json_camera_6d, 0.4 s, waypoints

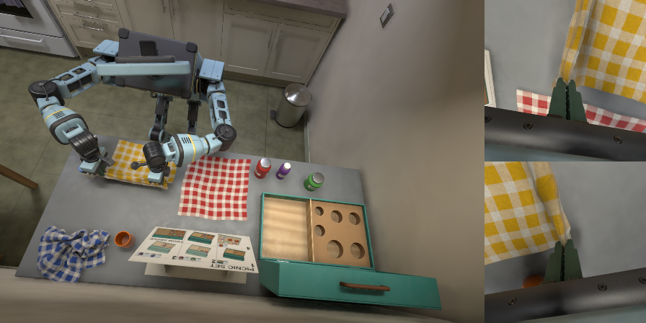R -611 49 1026, -16 56 81, -11 80 -58, 2. L -359 88 1044, -15 56 82, 10 -81 57, 2. Base. Camera 1111, 13 -43 -90
{"right": {"position": [-0.611, 0.049, 1.026], "rotation": [0.981, 0.184, 0.064, -0.113, 0.805, -0.583], "gripper": 0.002}, "left": {"position": [-0.359, 0.088, 1.044], "rotation": [-0.983, -0.172, -0.066, 0.104, -0.812, 0.574], "gripper": 0.002}, "base": [0.000, 0.000, 0.000]}

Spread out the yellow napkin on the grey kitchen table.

{"right": {"position": [-0.604, 0.010, 1.021], "rotation": [0.980, 0.186, 0.066, -0.103, 0.766, -0.635], "gripper": 0.001}, "left": {"position": [-0.351, 0.049, 1.041], "rotation": [-0.983, -0.172, -0.067, 0.092, -0.772, 0.629], "gripper": 0.002}, "base": [0.000, 0.000, 0.000]}
